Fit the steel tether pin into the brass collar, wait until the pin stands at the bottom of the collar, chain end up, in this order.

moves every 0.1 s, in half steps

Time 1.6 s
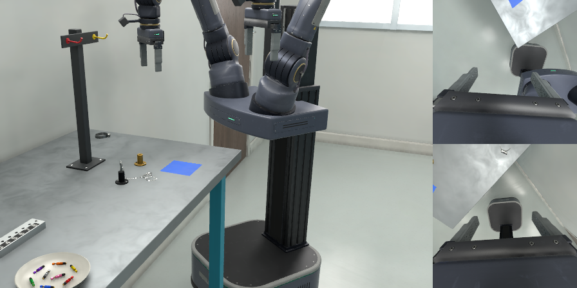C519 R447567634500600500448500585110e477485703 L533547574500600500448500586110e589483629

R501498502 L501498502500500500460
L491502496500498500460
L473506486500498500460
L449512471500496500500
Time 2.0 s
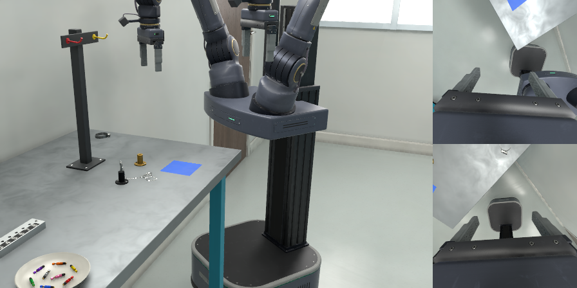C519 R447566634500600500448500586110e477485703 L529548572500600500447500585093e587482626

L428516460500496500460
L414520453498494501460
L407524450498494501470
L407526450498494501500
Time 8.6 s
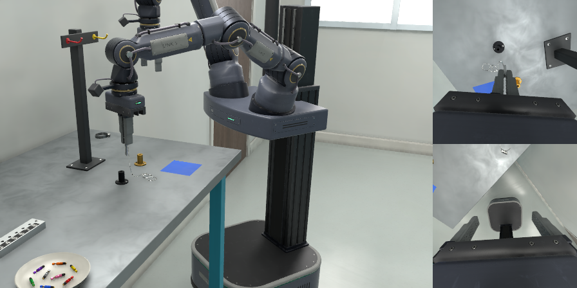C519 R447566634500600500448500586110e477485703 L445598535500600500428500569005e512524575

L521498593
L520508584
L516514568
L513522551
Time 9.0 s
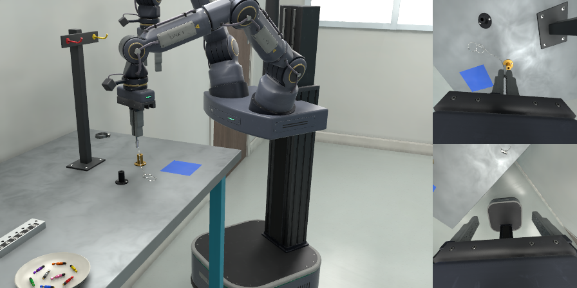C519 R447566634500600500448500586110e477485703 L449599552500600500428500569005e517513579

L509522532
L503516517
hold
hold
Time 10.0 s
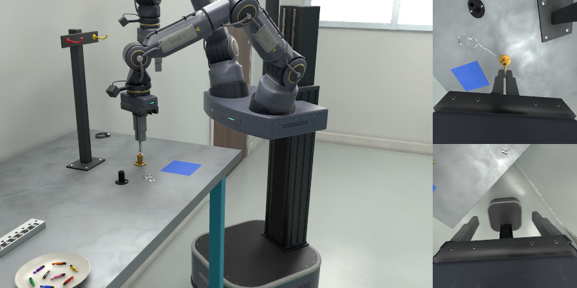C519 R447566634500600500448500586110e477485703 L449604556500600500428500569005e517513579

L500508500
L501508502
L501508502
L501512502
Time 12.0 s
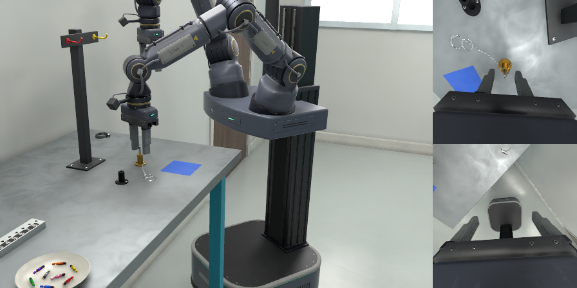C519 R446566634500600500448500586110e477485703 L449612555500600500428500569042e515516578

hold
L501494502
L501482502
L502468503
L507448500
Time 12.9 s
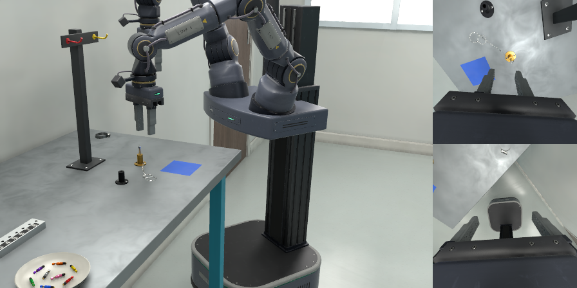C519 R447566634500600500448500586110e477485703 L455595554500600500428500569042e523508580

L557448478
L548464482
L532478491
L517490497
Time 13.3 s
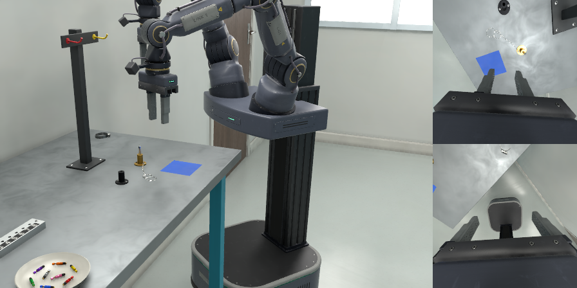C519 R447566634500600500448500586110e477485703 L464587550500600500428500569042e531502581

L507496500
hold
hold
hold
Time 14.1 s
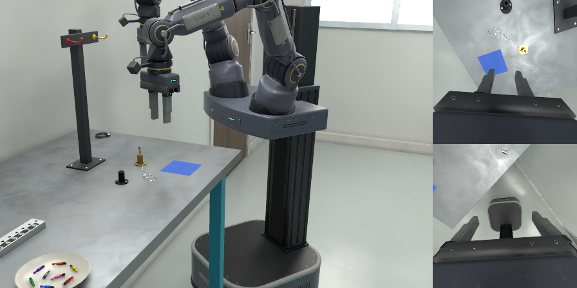C519 R447566634500600500448500586110e477485703 L465587549500600500428500569042e531502581

hold
hold
hold
hold
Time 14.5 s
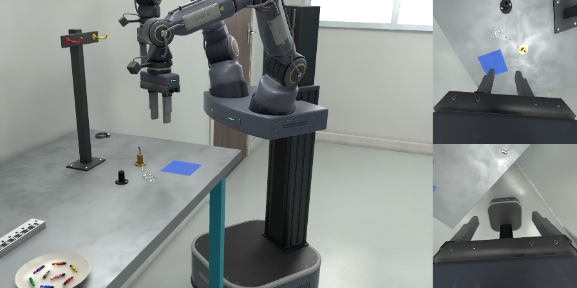C519 R447566634500600500448500586110e477485703 L465587549500600500428500569042e531502581

hold
hold
hold
hold
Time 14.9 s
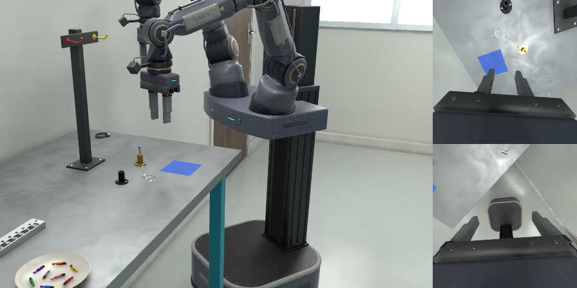C519 R447566634500600500448500586110e477485703 L465587549500600500428500569042e531502581

done
